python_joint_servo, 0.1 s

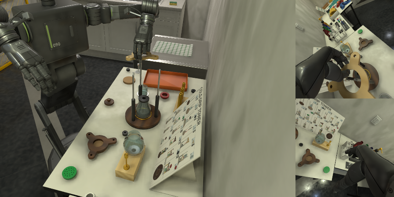R joints 86 68 -51 122 -96 92 -143, 398 -269 408, 0 0 -100, 97 26 0, 96, tips 15 -12 123, 21 106 124, 4 106 125, -13 107 122, -28 104 102. L joints 91 62 -72 114 104 -71 -8, 408 189 351, 0 0 -100, -49 87 0, 11, tips 16 -37 124, 23 -64 125, 4 -62 122, -10 -40 66, -21 -39 60. Torso joints 382. Base. Camera 1048 -465 803, -52 60 -61, 73 68 4
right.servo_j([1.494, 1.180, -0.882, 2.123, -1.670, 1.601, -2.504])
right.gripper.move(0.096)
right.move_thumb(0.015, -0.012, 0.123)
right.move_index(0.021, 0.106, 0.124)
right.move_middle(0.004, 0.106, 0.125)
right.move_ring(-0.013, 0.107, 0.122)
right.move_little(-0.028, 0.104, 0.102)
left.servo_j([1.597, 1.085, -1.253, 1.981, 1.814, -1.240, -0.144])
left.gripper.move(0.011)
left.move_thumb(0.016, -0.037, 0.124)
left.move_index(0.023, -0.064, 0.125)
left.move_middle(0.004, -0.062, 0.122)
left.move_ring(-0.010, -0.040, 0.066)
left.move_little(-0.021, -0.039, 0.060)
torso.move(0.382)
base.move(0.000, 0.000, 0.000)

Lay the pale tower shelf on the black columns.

right.servo_j([1.495, 1.180, -0.882, 2.122, -1.669, 1.601, -2.505])
left.servo_j([1.593, 0.952, -1.280, 1.867, 1.703, -1.212, -0.048])
left.gripper.move(0.000)
left.move_thumb(0.016, -0.049, 0.120)
left.move_index(0.023, -0.058, 0.123)
left.move_middle(0.004, -0.057, 0.120)
left.move_ring(-0.010, -0.040, 0.067)
